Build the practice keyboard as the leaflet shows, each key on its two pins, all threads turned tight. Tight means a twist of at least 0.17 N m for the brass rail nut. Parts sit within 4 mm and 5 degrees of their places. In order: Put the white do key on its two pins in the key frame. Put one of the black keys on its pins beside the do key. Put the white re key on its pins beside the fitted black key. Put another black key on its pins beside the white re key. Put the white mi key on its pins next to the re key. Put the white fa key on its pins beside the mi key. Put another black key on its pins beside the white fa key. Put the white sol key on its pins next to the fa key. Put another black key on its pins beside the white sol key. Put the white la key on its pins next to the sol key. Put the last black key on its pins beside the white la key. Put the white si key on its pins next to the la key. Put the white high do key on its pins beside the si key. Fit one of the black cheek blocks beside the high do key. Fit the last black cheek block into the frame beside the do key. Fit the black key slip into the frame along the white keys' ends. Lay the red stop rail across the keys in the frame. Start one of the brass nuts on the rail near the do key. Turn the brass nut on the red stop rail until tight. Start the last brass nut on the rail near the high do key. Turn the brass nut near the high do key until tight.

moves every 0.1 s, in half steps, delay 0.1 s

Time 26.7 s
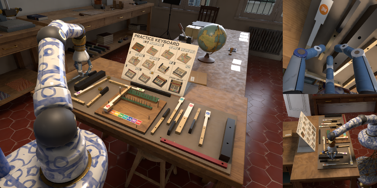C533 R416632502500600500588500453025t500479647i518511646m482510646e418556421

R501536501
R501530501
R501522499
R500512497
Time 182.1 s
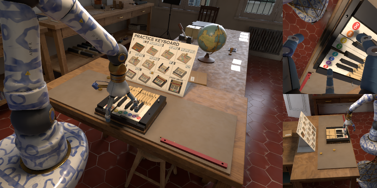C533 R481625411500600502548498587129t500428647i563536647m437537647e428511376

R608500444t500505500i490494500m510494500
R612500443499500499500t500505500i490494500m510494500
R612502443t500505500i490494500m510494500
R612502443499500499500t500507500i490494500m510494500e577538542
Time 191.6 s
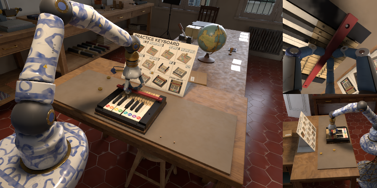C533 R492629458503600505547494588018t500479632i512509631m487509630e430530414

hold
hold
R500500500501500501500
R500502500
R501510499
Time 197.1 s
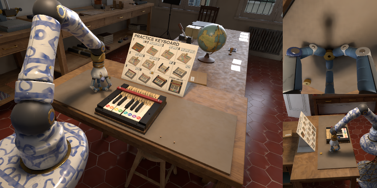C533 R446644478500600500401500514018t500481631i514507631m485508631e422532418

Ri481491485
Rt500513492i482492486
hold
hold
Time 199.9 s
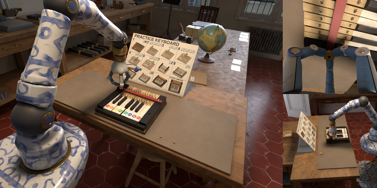C533 R475628464500600500428500431017t500482631i514507631m485508631e438524404

R500506500
hold
hold
hold
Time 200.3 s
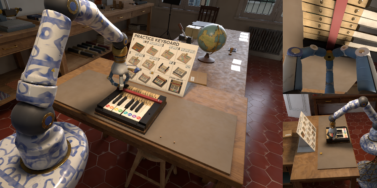C533 R475629464500600500428500431017t500482631i513507631m485508631e439524405

R500500500500504500500
R500502500500510500500
R500504500500524500500
R500504500500542500500
R499504501500574500500
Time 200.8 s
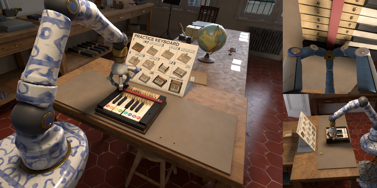C533 R476629464500600500422500437017t500483631i513508631m485508631e438525405

R500504500500600500500
R500504500500612500500
R500504500499614501500
R500504500499616501500
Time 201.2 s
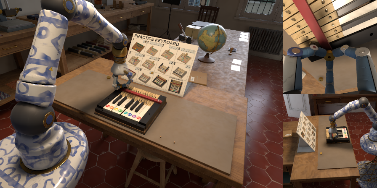C533 R475629464500600501400500498017t500483630i513508631m485508631e435525407

R500504500497616500500
R500504500497616500500e472510520
R501504499500616500500
R501504499500616500500
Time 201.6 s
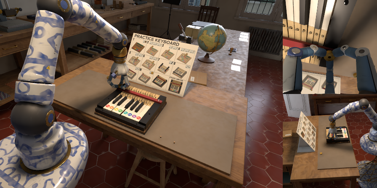C533 R475629464500600500433500574017t500483630i513508631m485508631e430526410

R501504499497616500500
R501504499497616500500e472516522
R503504497499616501500
R501504496499614501500e470518521
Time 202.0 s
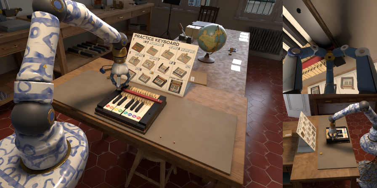C533 R475629465500600500512500599017t500483630i513508631m485509631e425528413

R501506496499616501500t500511493i480493486m520487483
R501506496499616499500
R501504496499616499500
R501506496499616501500e470526524
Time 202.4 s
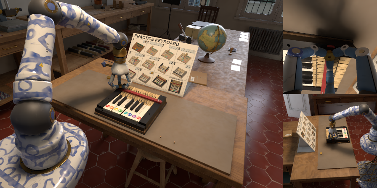C533 R475629465500600500583500556017t500483630i514508631m485509631e419532417

R500506494499614501500
R500506494499614501500
R500506494500616500500e472530522
R499506496499616499500
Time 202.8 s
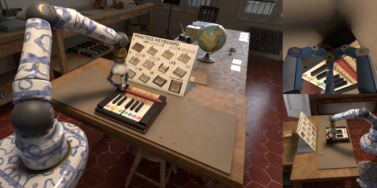C533 R476629465500600500597500476017t500483630i514507631m485508631e413537422

R499506496497616500500
R499506496499616501500
R499506496499614501500e474536522
R499506496499616499500
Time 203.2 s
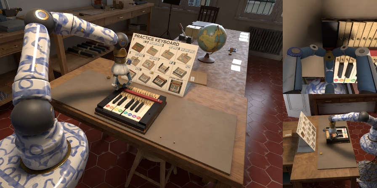C533 R476629465500600500545500411017t500482630i513507631m485508631e408543426

R497506497497616500500
R499506499499614501500
R499506499500616500500e484538518
R499506499499616499500
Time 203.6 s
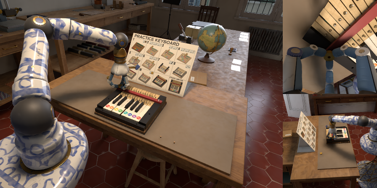C533 R476629464500600500463500407017t500482630i513507631m485508631e404550430

R499506499497608500500
R501506499499568501500
hold
R501506499500504500500
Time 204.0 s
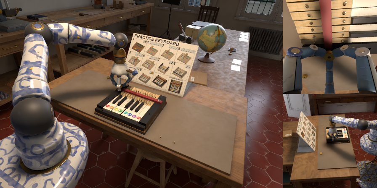C533 R475629464500600500411500454017t500482630i513507631m485508631e401556432

hold
Rt500509495i486494491m516491489
Rt500503498i494498497m506497497
R501504499499498501500t500499500i500500501m501500500e499510504
R500504500499490501500t500499500i501501500m499500500
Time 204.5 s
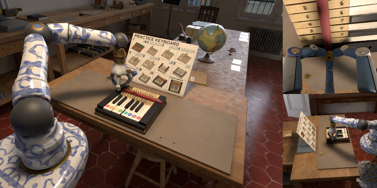C533 R475629464500600501410500455018t500482630i513507631m484508631e401556432

R500504500500476500500t500498500i501501500
R501504499500438500500t500498500i501501500m499500500
R500502500500402500500t500496500i503502500m498502500
R500500500500384500500t500496500e511468486
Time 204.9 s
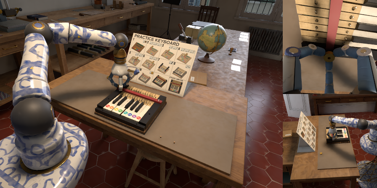C533 R475630464500600500429500429023t500479630i515509631m481508632e402555432

R500498500501380499500t500499500i503501499
R500498500503382500500i503502500m499501500
R500498497501382501500t500500501i503502500m499501500e519468482
R500498500500382500500t500499502i503502502m499501501
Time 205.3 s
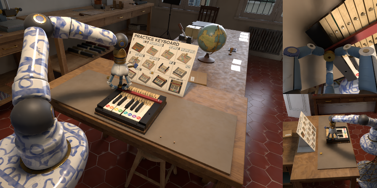C533 R475630464500600500510500400028t500477630i518511631m480510631e405547428

R499500501501382499500i502501501m499501501
R500498500503382500500m499501501
R500498500501382501500e523472480
R500498500500382500500
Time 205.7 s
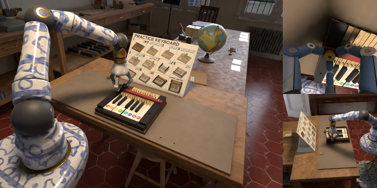C533 R475630464500600501583500444032t500476632i521512632m479512632e410540424

R500500500500384500500
R501498499500382500500
R500498500500380500500e527476479
R499500501501382501500
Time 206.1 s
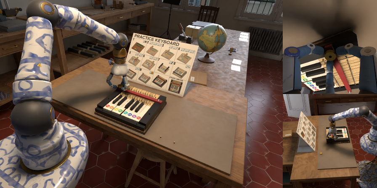C533 R476630464500600500596500529032t500476632i521512632m479512632e416534419

R500500500501384501500
R501498499501382501500e527482482
R500498500500382500500
R499500501500380500500
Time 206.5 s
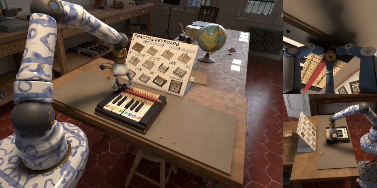C533 R475630464500600500540500592032t500476632i521512632m479512632e422530415

R500498500503382500500
R501498499503382500500
R500498500500382500500e523492486
R500500500500382500500
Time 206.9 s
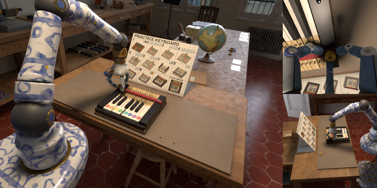C533 R475630464500600500454500589032t500476632i521512632m479512632e429527411

R500500500500382500500
R501498499500382500500
R500498500500382500500e521494487
R499500501501382499500
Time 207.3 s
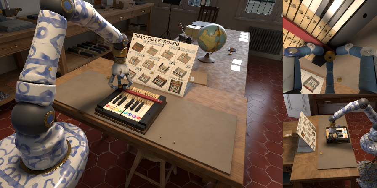C533 R476630464500600500402500521032t500476632i521512632m479512632e434526408

R500500500503382500500
R501500499501380501500
R500498500500390500500
R500498500500432500500
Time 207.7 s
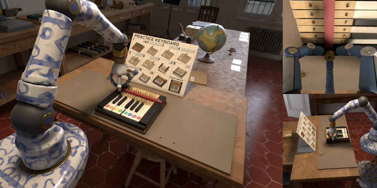C533 R476630464500600500421500439032t500476632i521512632m479512632e439525405

hold
R500500500
hold
R500500500500500500500t500503500i498499500m502499500
Rt500505500i493496500m507496500e509498494
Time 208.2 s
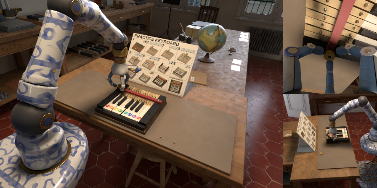C533 R475630464500600500435500424032t500476632i521512632m479512632e441524404

R500498500500502500500t500505500i491495500m504498500
Rt500504500i496498500m504498500
R499498501500504500500t500503500i496498500m500500499e509500494
R499500501500510500500t500501498i496497497m505497497
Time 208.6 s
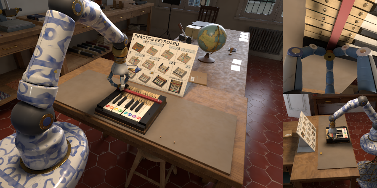C533 R475630464500600500435500424022t500481633i515509633m483510633e442524404

R500500500500522500500t500507494i487492490m513493491
R499500501500558500500t500512490i481489483m520488484
R499498501500596500500t500513492m518489486
R501498501500614500500i480490484
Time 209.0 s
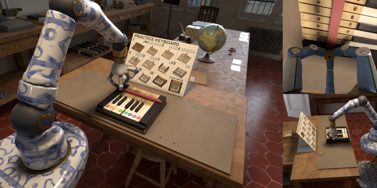C533 R475630464500600500419500441018t500482631i514508632m486509631e442524403

R501498501500620500500t500513492i480489484m517488486
R501498501500620500500e472504514
R500498500499618501500
R500498500497618500500
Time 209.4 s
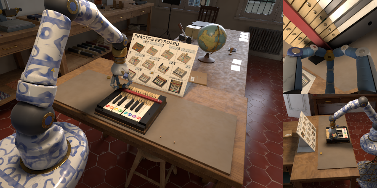C533 R475630465500600501403500523017t500482631i513508631m486509631e438525406

R501498499497618500500
R501498499500618500500
R501498499500618500500e473506515
R501498499500618500500
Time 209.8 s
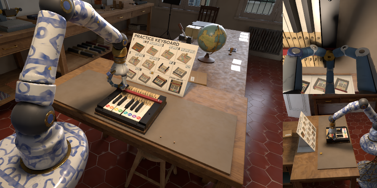C533 R475630465500600500456500590017t500482631i513508631m486509631e433526409

R500498497500618500500
R500498497500618500500
R500500497499618501500e470512518
R499500496499618501500
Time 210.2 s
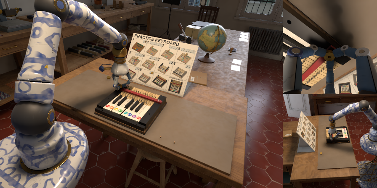C533 R475630465500600500540500591017t500482631i513508631m486509631e427528412

R499500496500618500500
R499500496500618500500
R497500497499618501500e467520521
R497500497497618500500
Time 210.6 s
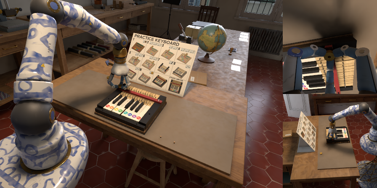C533 R476630465500600500596500527017t500482631i513508631m486509631e421531416

R497500497499618499500
R497500497500618500500
R496500499500618500500e469528522
R497500500497620500500
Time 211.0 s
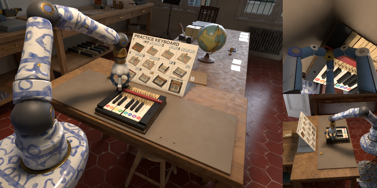C533 R476630465500600500583500444017t500482631i513508631m486509631e415535420

R497500500499618499500
R497500500499616499500t500513491i482488484m517487486
R497502500500618500500e474536522
R499502501499618501500
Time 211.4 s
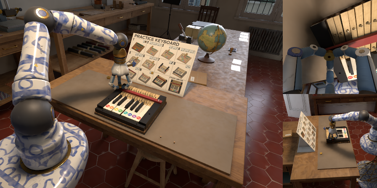C533 R476630464500600500509500400017t500482631i513508631m486509631e409542425

R500500500497618500500e473548527
R500502500497618500500
R500502500499612499500
R501500501500570500500
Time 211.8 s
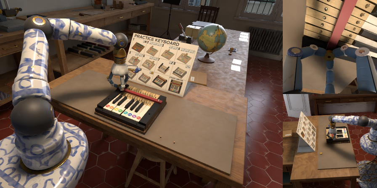C533 R475630464500600500429500429017t500482631i513508631m486508631e403550430

Re496514507
hold
hold
Rt500510494i486490489m513490490
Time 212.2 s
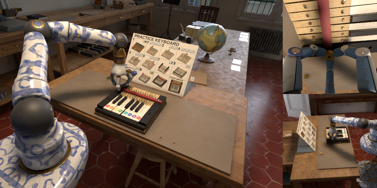C533 R475630465500600501411500455017t500482631i513508631m486508631e402553431

Rt500504498i495496497m505496497
R503500500499490501500t500499500i500500501m500500501
R503500500500474500500t500499500i501500500m499500500
R500500500500436500500t500498499i501500499m499500499
R500500500500400500500t500498500i501500499m499501499
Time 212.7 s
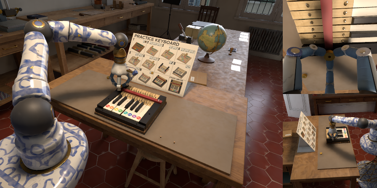C533 R475629465500600500415500447021t500481631i514510633m484509633e402553431

R501500499500382500500t500495500i505502499m496503499e517468483
R500500500500380500500t500494501i506502500m495503501
R500500500500382500500t500496501m496503501
R500498500501382501500t500500501m498501501e520466480
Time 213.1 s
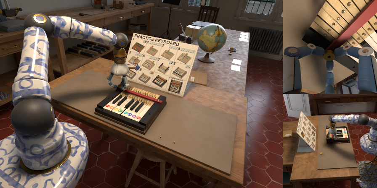C533 R475630464500600500479500402029t500476632i518511632m481511632e406546427

R500498500503382500500
R499498501503382500500t500501500
R500498500500382500500
R500498500500382500500e526476480
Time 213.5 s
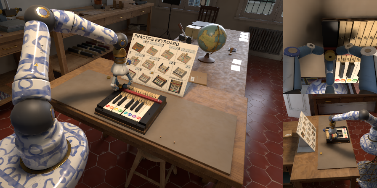C533 R475630465500600500562500421033t500476632i521512632m479512633e411539423

R500498500501380501500
R500498500501382501500
R501498499501380499500
R500500500501380499500e524482482
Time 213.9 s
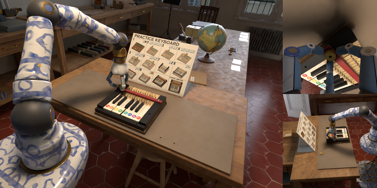C533 R475629465500600500600500498033t500476632i521512632m479512633e418533418

R500500500500382500500
R500498500500384500500
R500498500501382501500
R500498500501380501500
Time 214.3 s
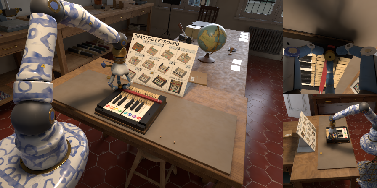C533 R475630465501600500565500576033t500476632i521512632m479512633e423529414

R500498500500380500500e524490487
R500498500500382500500
R500500500500382500500
R501500499500382500500
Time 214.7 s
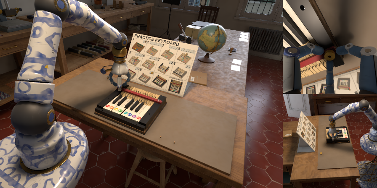C533 R475629465500600500482500598033t500476632i521512632m479512633e429527411

R500500500500382500500
R500498500500382500500
R500498500501382499500e518496487
R500498500503382500500
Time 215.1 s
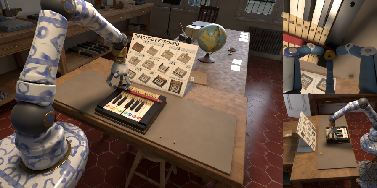C533 R475630465500600500413500549033t500476632i521512632m479512633e435525407

R500500500500382500500
R501500499500382500500
R500500500500382500500
R500498500500390500500
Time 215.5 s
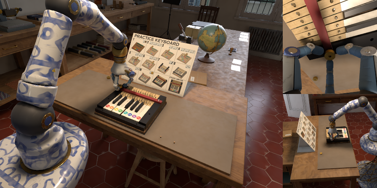C533 R475630465500600500407500463033t500476632i521512632m479512633e440525404

R500498500500430500500
hold
R500500500501496501500
R500500500
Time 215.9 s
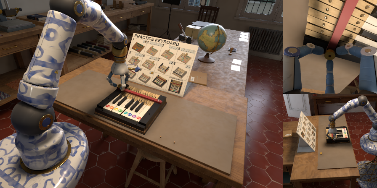C533 R475629464500600500438500421033t500476632i521512632m479512633e443524403

hold
Rt500503500i498499500m502499500
Rt500508500i493496500m507496500
R500500500500502500500t500501500i498499500m502499499
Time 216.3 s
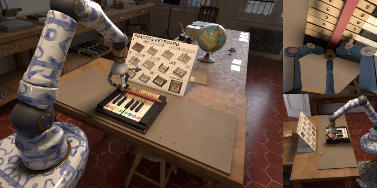C533 R475630465500600500439500421032t500476632i521512632m479512633e444524403

R500500500500504500500t500505497i492495495m509495495e507500496
R500500500500504500500t500498500i497499500m503498500e510500496
R501500499500510500500t500498501i501501501m503498501e506500497
R501500499500522500500t500502499i495498498m504498498
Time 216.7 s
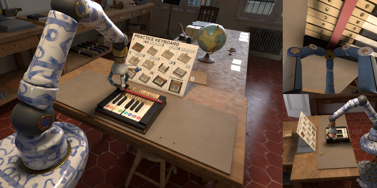C533 R475630465500600500437500422021t500481631i516509631m485509631e445524402

R500500500500560500500t500510494i487493490m512493490
R500500500500596500500t500516490i480489483m519489483
R501500501500614500500t500513492i481490485
R501498501499618501500
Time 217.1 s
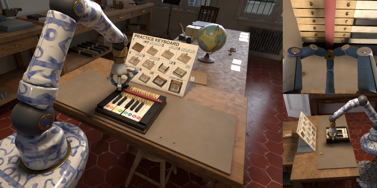C533 R475630464500600500411500455019t500482631i515508631m486509631e443524403

R500498500499620501500m517488485
R501498499499618501500e473502515
R501498499500618500500
R501500499500618500500
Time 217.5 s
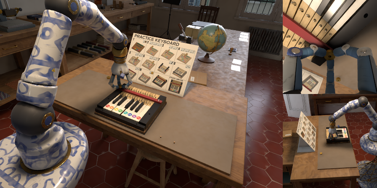C533 R475630465500600500408500540018t500482630i516508631m487509631e438525406

R501500499499620501500
R501500499499620501500
R499500499500618500500
R499500499500618500500e470508515
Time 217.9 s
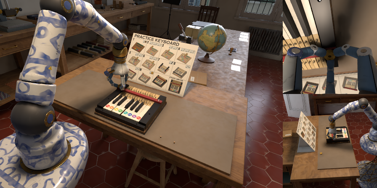C533 R475630465500600500473500596018t500482630i516508631m487510631e433526409

R500500497500618500500
R499500499500618500500
R499500499500618500500
R499500499500618500500
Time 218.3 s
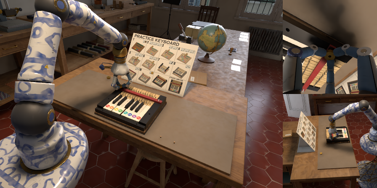C533 R476630465500600500556500583018t500482631i516508631m487510631e428528412

R499500499499616499500e467516521
R499500499499618499500
R499500499499618499500i480492485m516487485
R499500499500620500500
